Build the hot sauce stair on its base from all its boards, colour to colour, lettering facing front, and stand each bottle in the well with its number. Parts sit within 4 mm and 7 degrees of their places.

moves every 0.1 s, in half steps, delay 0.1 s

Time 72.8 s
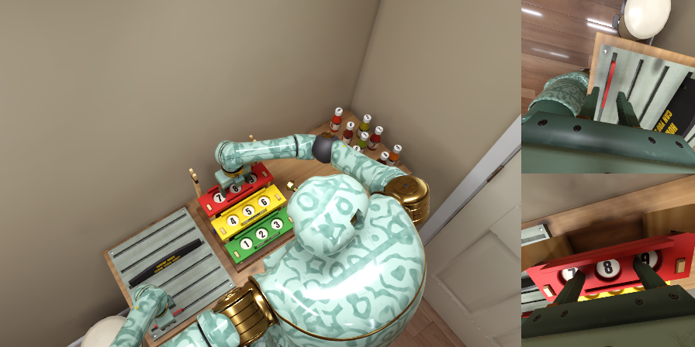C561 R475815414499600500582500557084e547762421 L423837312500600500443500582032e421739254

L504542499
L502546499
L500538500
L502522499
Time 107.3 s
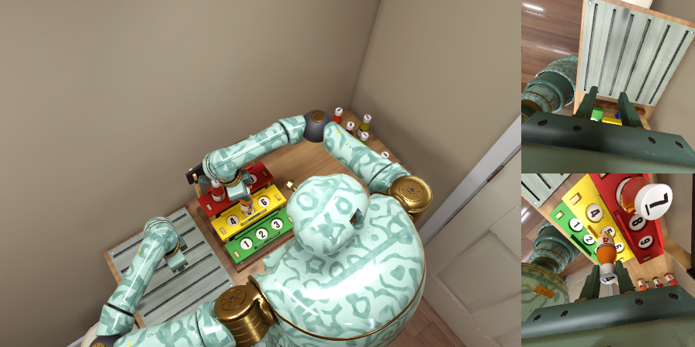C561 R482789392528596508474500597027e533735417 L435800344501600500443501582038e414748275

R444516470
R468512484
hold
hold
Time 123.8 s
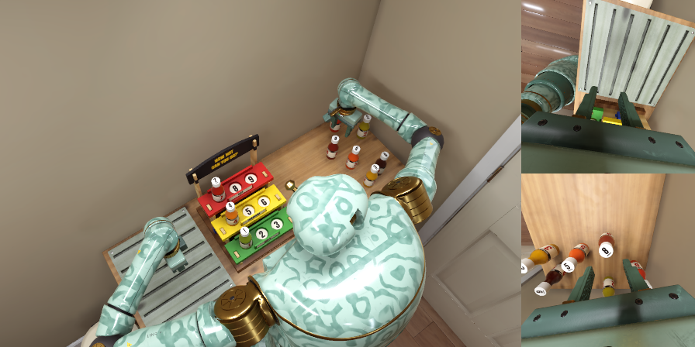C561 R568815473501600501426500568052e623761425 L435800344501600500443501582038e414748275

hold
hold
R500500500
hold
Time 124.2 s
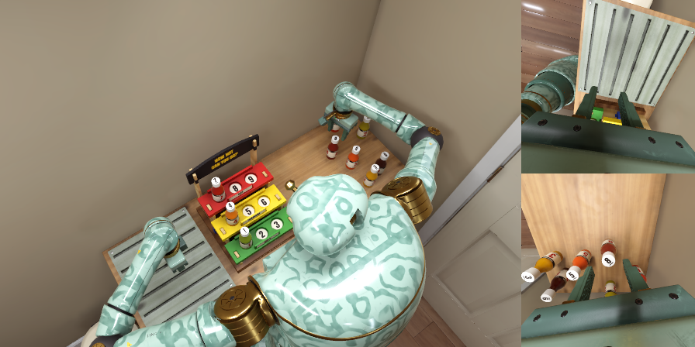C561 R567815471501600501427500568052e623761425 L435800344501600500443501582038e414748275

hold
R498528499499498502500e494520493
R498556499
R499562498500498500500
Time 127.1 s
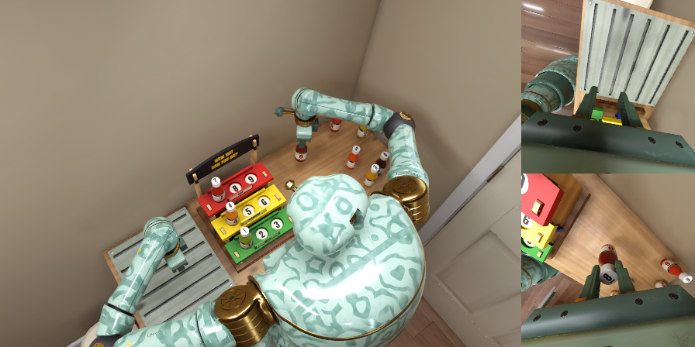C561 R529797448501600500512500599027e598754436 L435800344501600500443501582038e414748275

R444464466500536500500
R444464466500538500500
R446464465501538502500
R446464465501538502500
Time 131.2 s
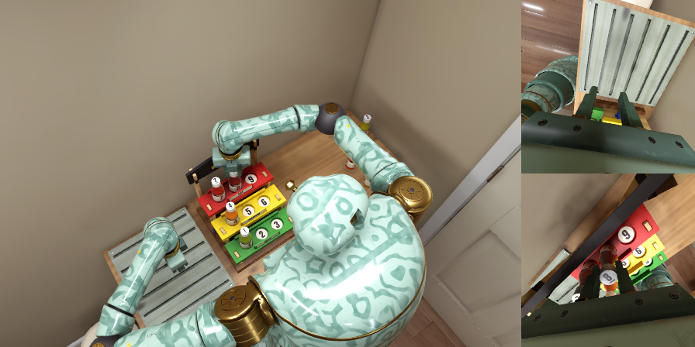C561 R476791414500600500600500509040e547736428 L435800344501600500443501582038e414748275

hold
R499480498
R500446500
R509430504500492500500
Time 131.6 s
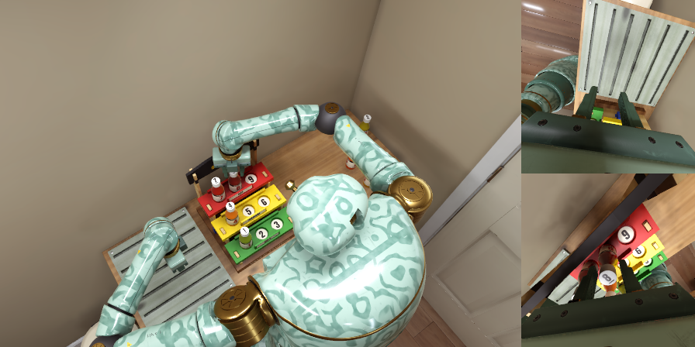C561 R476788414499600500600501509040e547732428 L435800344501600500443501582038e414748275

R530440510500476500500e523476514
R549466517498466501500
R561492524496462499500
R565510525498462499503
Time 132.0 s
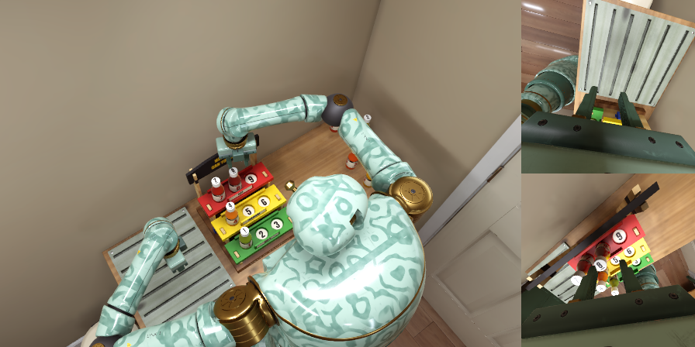C561 R483778417499600499596501527040e556730433 L435800344501600500443501582038e414748275

R567520524498462499500
R567522524497462497500
R565522525497462497500
R565524525498462499500
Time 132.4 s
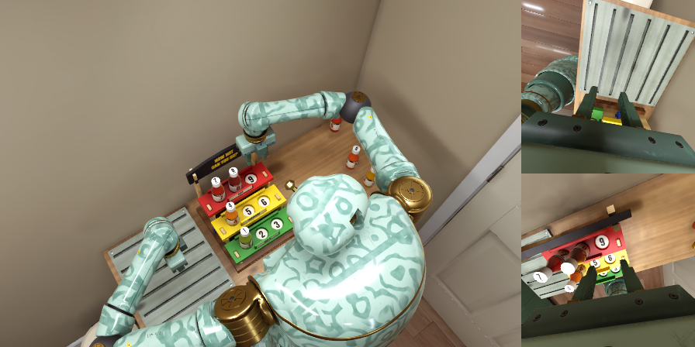C561 R498782423501600497584501554043e570735438 L435800344501600500443501582038e414748275

R565524523498462499500e559536508
R565524523499462498503
R563524524499464498500
R565524525499464496500
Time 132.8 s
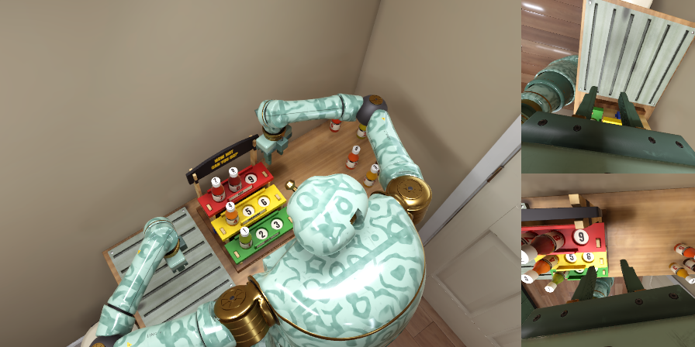C561 R512787428502600497565501576046e584742439 L435800344501600500443501582038e414748275

R565524525497462497500
R565522525498462499500
R565522525499462498500
R563524525499462496500e555524488
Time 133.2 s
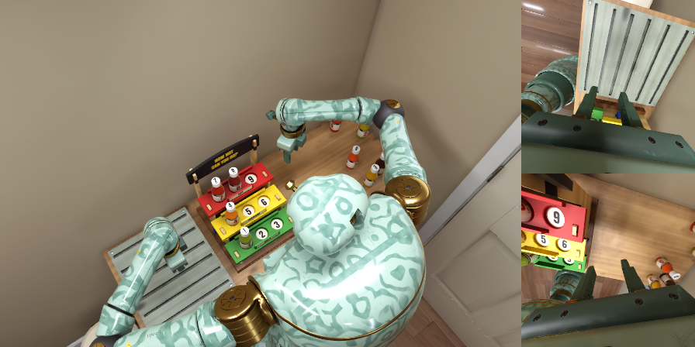C561 R526792434504600496541502591046e597747438 L435800344501600500443501582038e414748275

R563524525499464496500
R565524525499464498503
R565524525501462498500
R565524525501462498500
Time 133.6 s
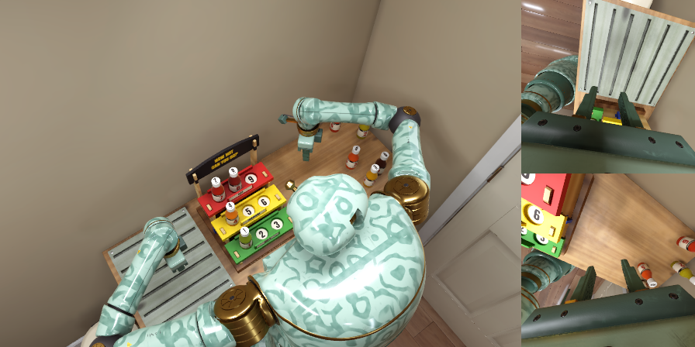C561 R540798440507600498513501599049e610751434 L435800344501600500443501582038e414748275

R563522525499462498500
R563522525499462496500
R566524527501462496500
R566524527501462498500
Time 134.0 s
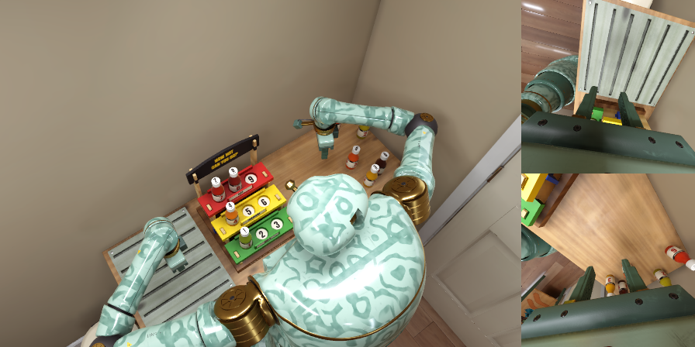C561 R554803445510600500484502599049e621752429 L435800344501600500443501582038e414748275

R563522525502462499500
R563522525501462498503
R564522527501462498500
R564524527501462498500
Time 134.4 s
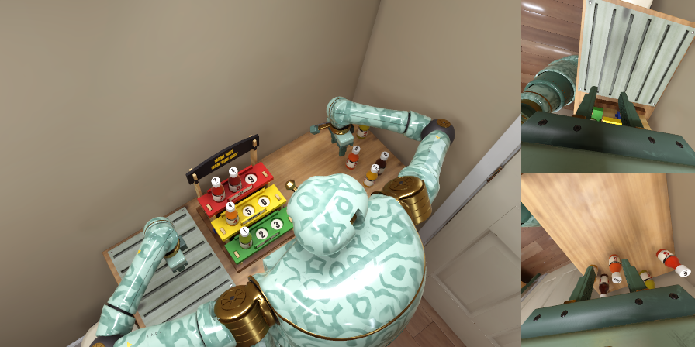C561 R569808451511599504456501590052e632751423 L435800344501600500443501582038e414748275

R564524527501462498500
R557524525502466499500
R545522520502470499500
R531516512502480499500
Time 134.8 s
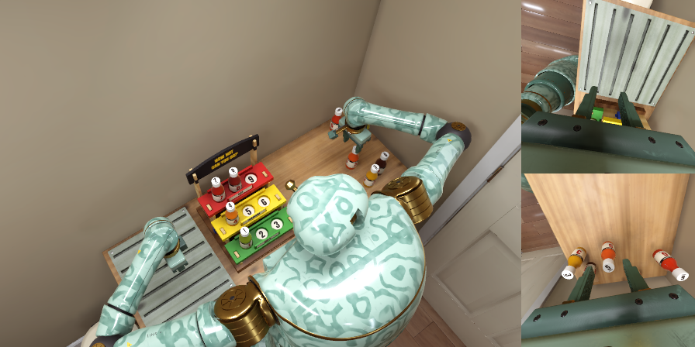C561 R581814457510599508434501575052e639747419 L435800344501600500443501582038e414748275

R514506504502492499500
hold
hold
hold
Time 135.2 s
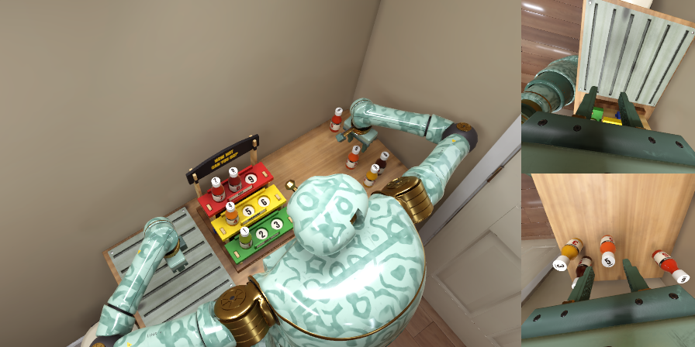C561 R584815458510599509429501571052e640746418 L435800344501600500443501582038e414748275

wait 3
R499500498
hold
hold
R500500500
hold
R500504500
R502526501500502500500
R506552505
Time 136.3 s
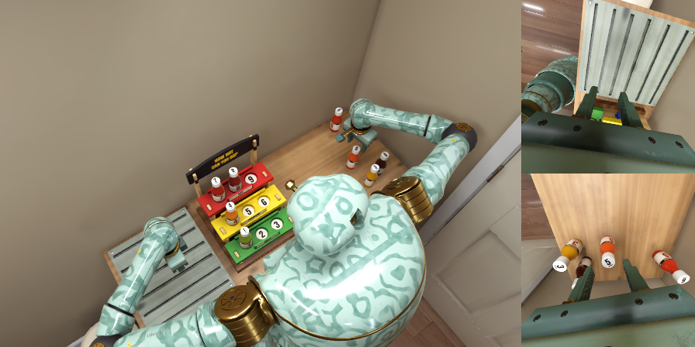C561 R584817458510599509430500571052e640748418 L435800344501600500443501582038e414748275

R506558505502502499500
R505548503
R502526501
hold
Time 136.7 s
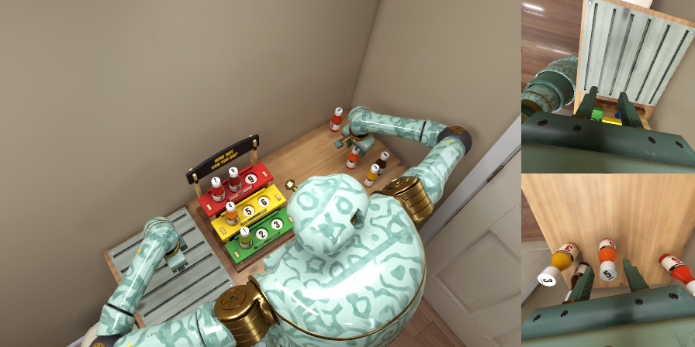C561 R585828459511599509431501572052e638752418 L435800344501600500443501582038e414748275

R500500500
R500498500500500500460
R500498500500500500460
R500498500501500502460
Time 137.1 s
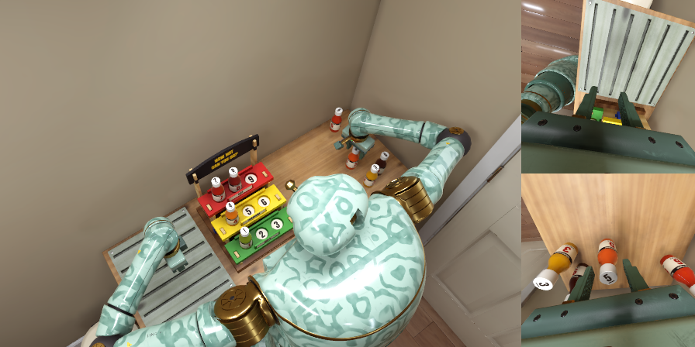C561 R585828459511599510431500572029e638752418 L435800344501600500443501582038e414748275

R500500500500500500490
R499496498500502500490
R492476494500510500490
R480456487500520500500
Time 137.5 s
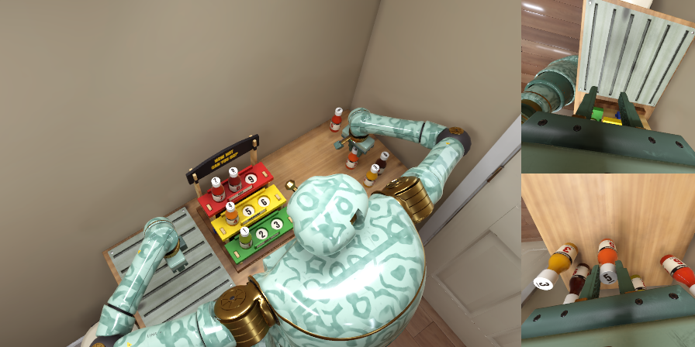C561 R585828459511599509432500573027e638752418 L435800344501600500443501582038e414748275

R462450476500528500500
R446456465500534500500
R436462460500538500500
R436468460500538500500
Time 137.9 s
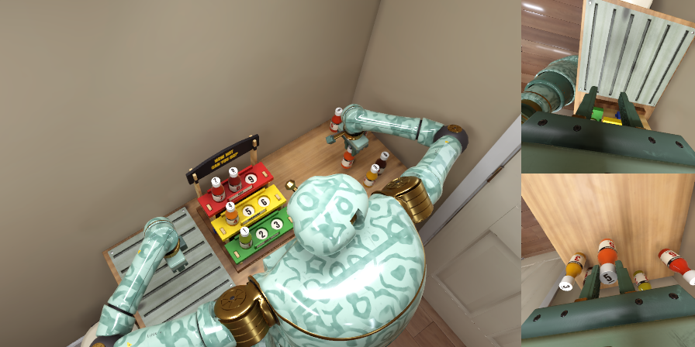C561 R576818453512599507450500587027e633753421 L435800344501600500443501582038e414748275

R436472458500538500500
R435472456500538500500
R434472459500538500500
R434472459500538500500
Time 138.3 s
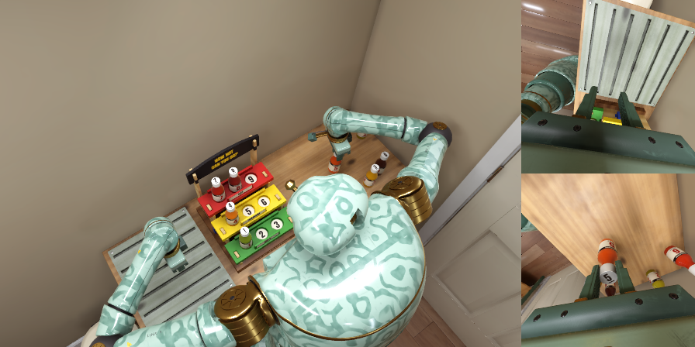C561 R561812444514599503477500597027e623756427 L435800344501600500443501582038e414748275

R434472459500540500500
R436472458500540500500e438502524
R436472458500538500500e436498523
R434472459500538500500
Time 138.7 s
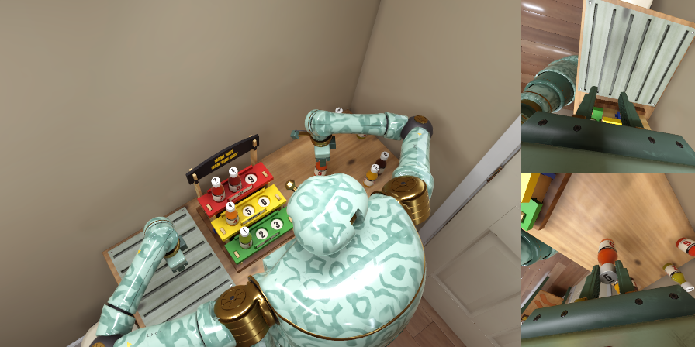C561 R547806435515599499506500600027e609755433 L435800344501600500443501582038e414748275

R435472461500538500500
R436472458500538500500
R435472456501538502500
R434472459501540502500
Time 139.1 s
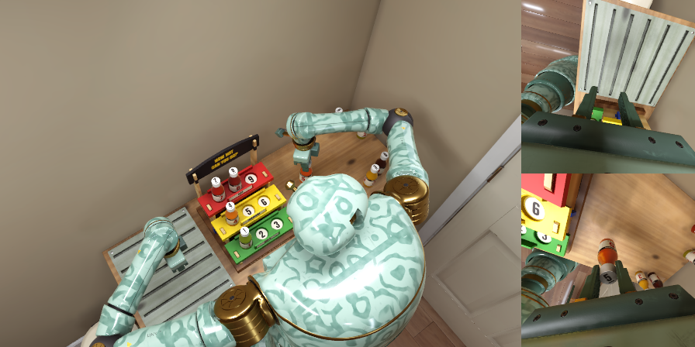C561 R533800426514599495534500594027e595750437 L435800344501600500443501582038e414748275

R434472459500540500500
R434472459500538500500e432482503
R436472458500538500500
R436472458500538500500
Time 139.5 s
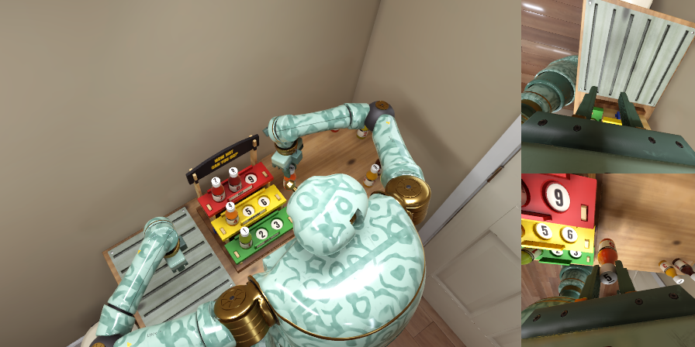C561 R518794417512599491560499580027e580745438 L435800344501600500443501582038e414748275

R434472459501538502500
R434472459501536502500
R435474456500536500500
R435476456500538500500e439482482
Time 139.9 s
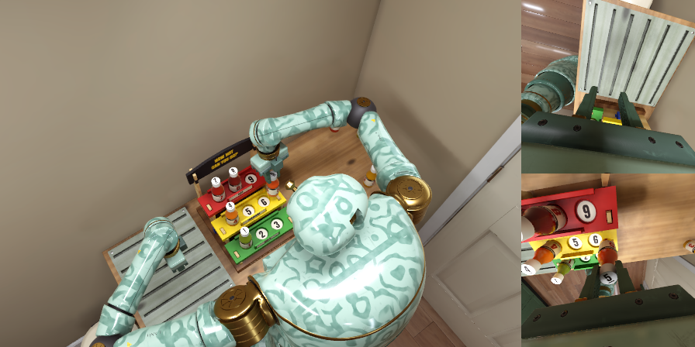C561 R503789408510599488580499559027e565738436 L435800344501600500443501582038e414748275

R434484459501538502500
R436496460501536502500
R451518468501532502500
R469530480501526502500
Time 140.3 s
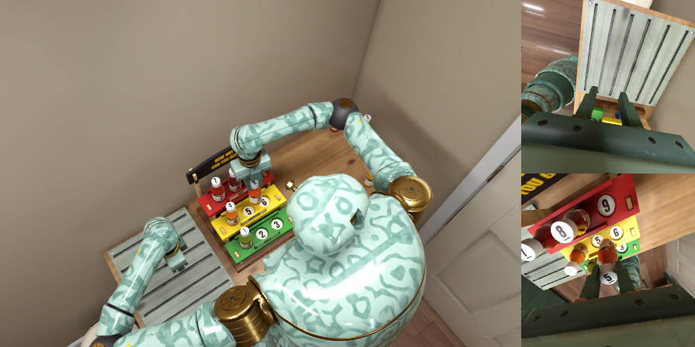C561 R489787398506599486594499535027e553737431 L435800344501600500443501582038e414748275

R487522491500514500500
R498508499
hold
hold
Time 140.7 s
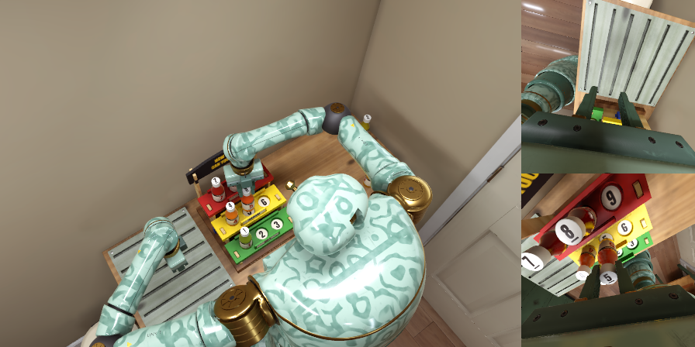C561 R486791397505599486597499526027e552739430 L435800344501600500443501582038e414748275

hold
hold
R502498499
hold
R502498499
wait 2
R502522499501502502500
R502544501501502504500
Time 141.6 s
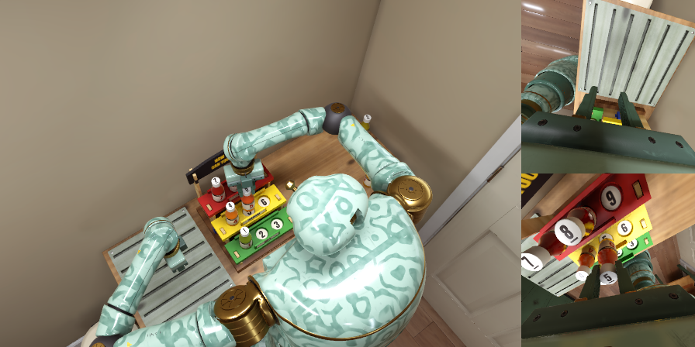C561 R487793397504599486597500525027e552740430 L435800344501600500443501582038e414748275

R502540499
R500526500501500502500e506528498
R500520500
R502520499
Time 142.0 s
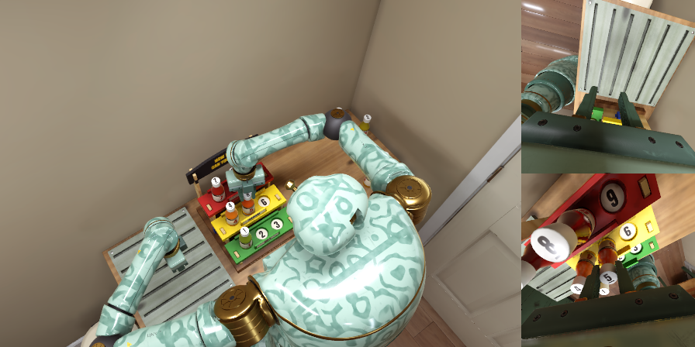C561 R487801397502599486597501525027e553747430 L435800344501600500443501582038e414748275

R502512499
hold
hold
R501502498500500500513
hold
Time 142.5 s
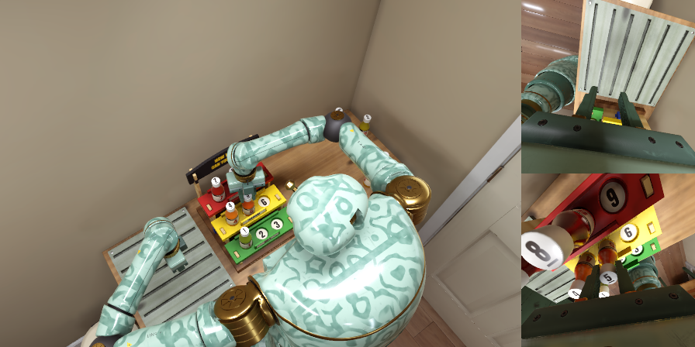C561 R487802397502599487597501525027e553748430 L435800344501600500443501582038e414748275

hold
hold
R501482502
R498450507
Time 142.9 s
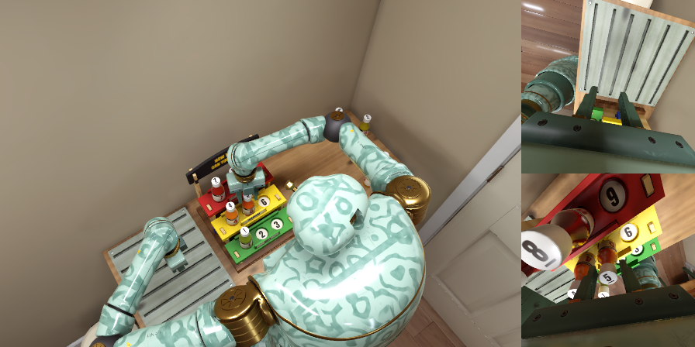C561 R487802397502599486597501525040e553747430 L435800344501600500443501582038e414748275

R510434520500498500500
R536442540500496500500
R558466556502494501500
R573492564502492501500e579502527
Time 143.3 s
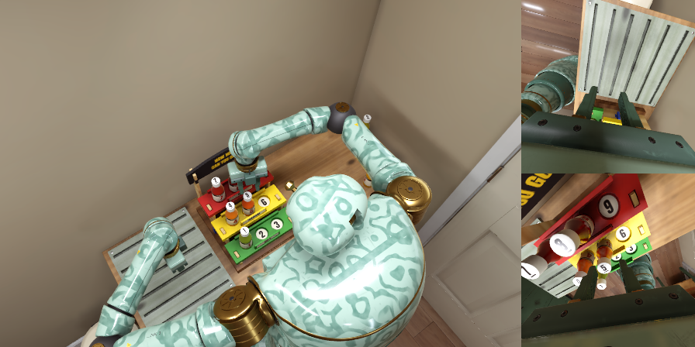C561 R492790403502599487596502527040e561738435 L435800344501600500443501582038e414748275

R579510565502492499503e586516523
R579518565502492499500e586518517
R577520565502492499500e584516511
R576520563502492499500e583514505
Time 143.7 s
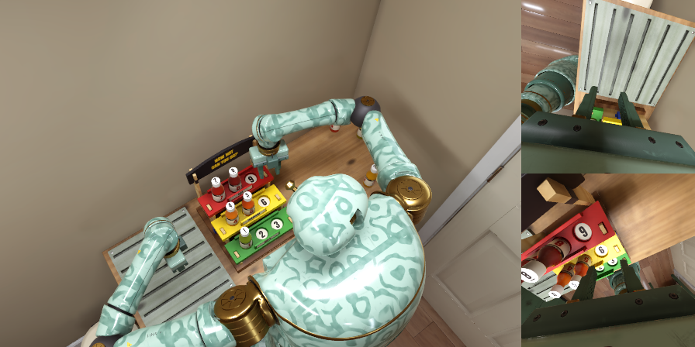C561 R508792418501599489594502533043e581742439 L435800344501600500443501582038e414748275

R578520563504492499500e581514500
R579520565504492499500
R577520565502492501500
R576520563502494501503
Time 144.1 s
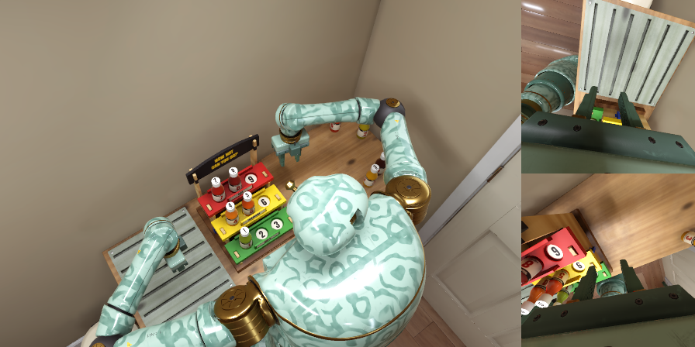C561 R525797432502600491592502539043e599745438 L435800344501600500443501582038e414748275

R578520563504494499500
R578518563502492499500
R577518565502492501500
R577520565504492501500
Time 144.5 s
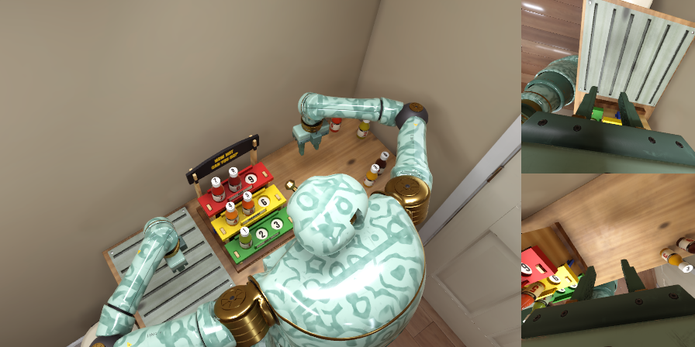C561 R542801446502600493590502544046e614746434 L435800344501600500443501582038e414748275

R576520563504492501500
R576518563502494501503
R579518565502494501500
R578520563504492501500
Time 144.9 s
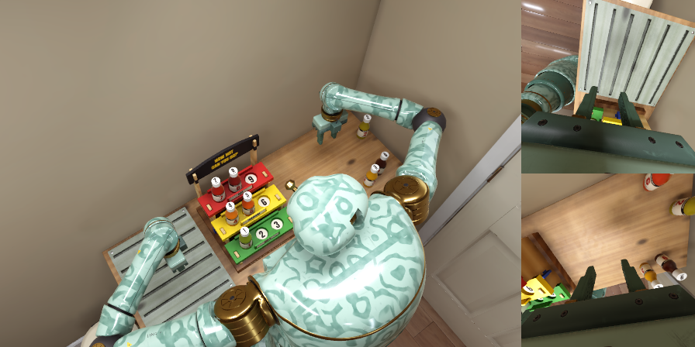C561 R559805461501600495587502549049e624746430 L435800344501600500443501582038e414748275

R579520565504492501500
R577518565502492501500
R577518565502492501500
R576520563504492501503
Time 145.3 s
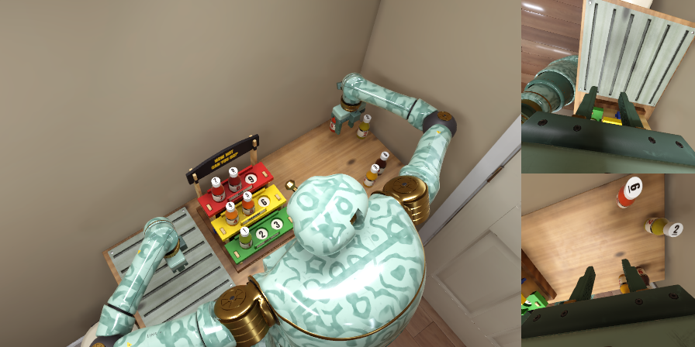C561 R577810475500600496584502554049e628746427 L435800344501600500443501582038e414748275

R576518563504492501500
R574518562504492501500
R566516556
R555514547502496499500
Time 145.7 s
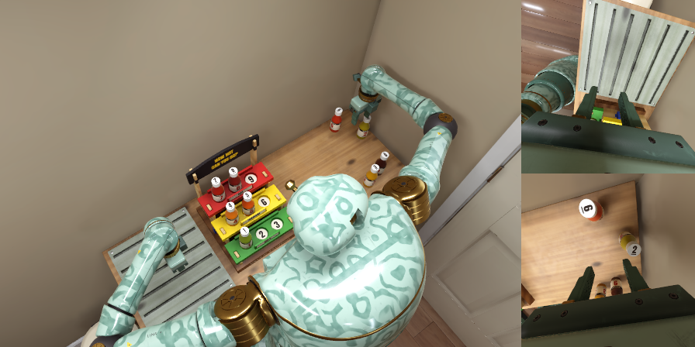C561 R593814489499600498581502559052e627748427 L435800344501600500443501582038e414748275

R536508531
R514502513
hold
hold
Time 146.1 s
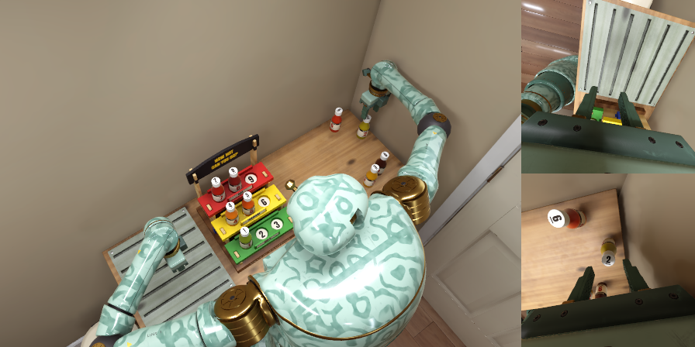C561 R600816495499600499580501560052e625749428 L435800344501600500443501582038e414748275

hold
hold
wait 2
R498500501
hold
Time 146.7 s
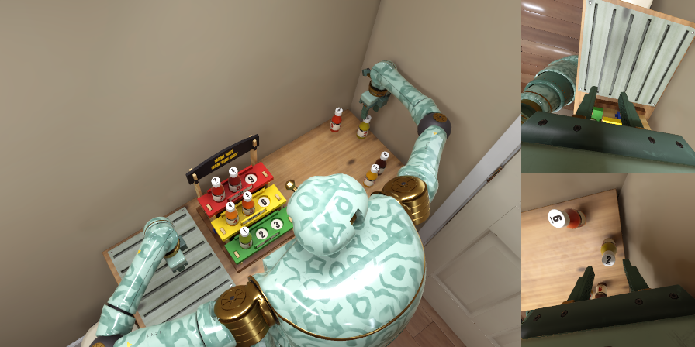C561 R600816495499600499580501560052e625749428 L435800344501600500443501582038e414748275

hold
R499498498
hold
R500504500
R501526504502498499500
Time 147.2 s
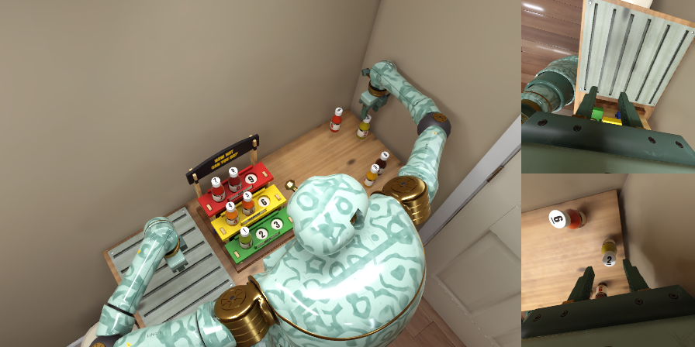C561 R599816495499600499580501560052e625749428 L435800344501600500443501582038e414748275

R500550506
R499556502
R500548500
R500528500
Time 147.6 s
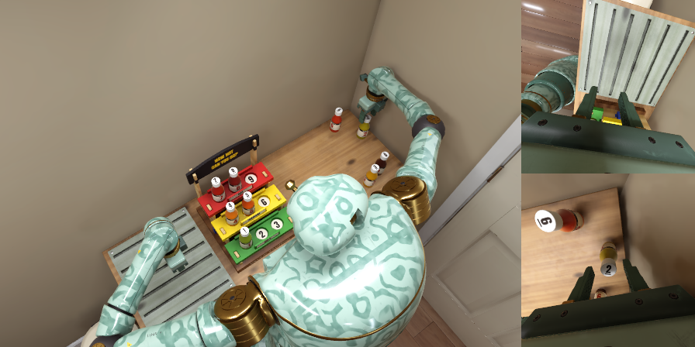C561 R599826496500600499580501561052e621754429 L435800344501600500443501582038e414748275

R500508500
hold
R502498499502500499460
R502498499502500499460
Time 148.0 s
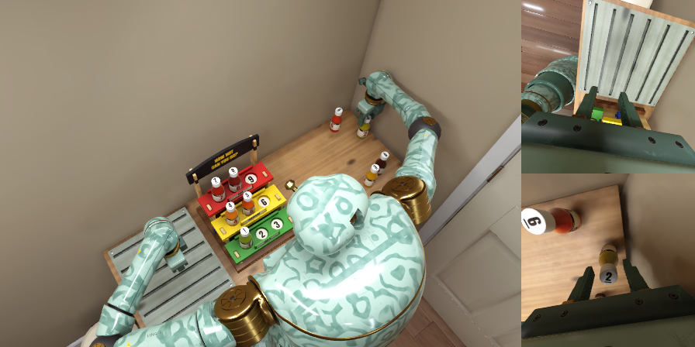C561 R599828496500600500580500561052e620754429 L435800344501600500443501582038e414748275

R499498498500500500460
R499500498500500500473
R498496499
R493478491
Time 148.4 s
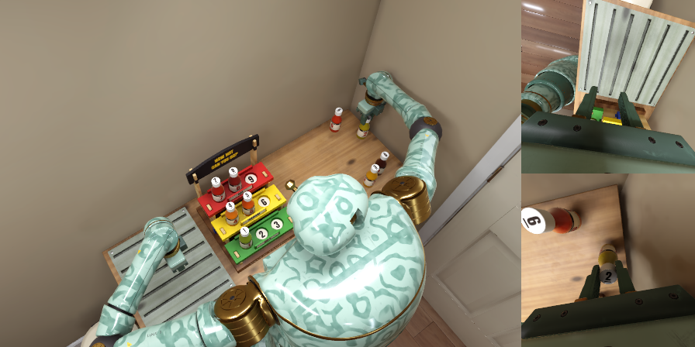C561 R599828496500600501580500560027e621754429 L435800344501600500443501582038e414748275

R484460480498498501500
R468456455500496500500
R453460432500496500500
R446468420498494501500
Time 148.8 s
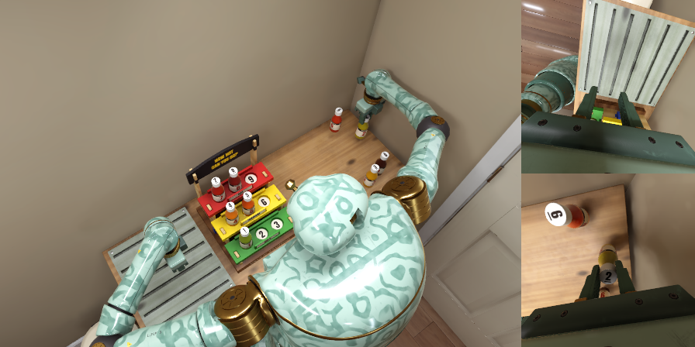C561 R594821489500600501578499562027e629749426 L435800344501600500443501582038e414748275

R441476417498494501500
R438480416499494502500
R438480414499494502500
R440480413498494501500
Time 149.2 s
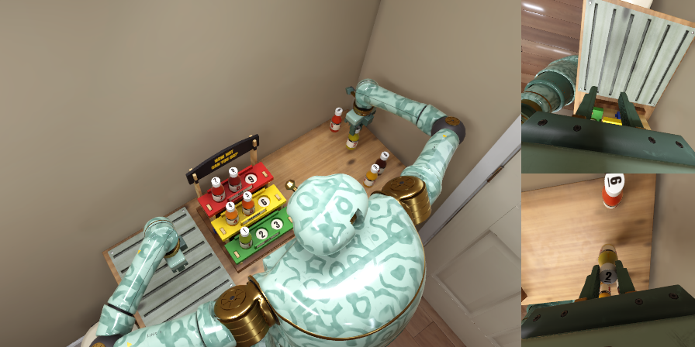C561 R581816471500600501576500565027e635746423 L435800344501600500443501582038e414748275

R440482413498494501500
R438482414498494501500
R438480416498494501500
R438480416500494500500
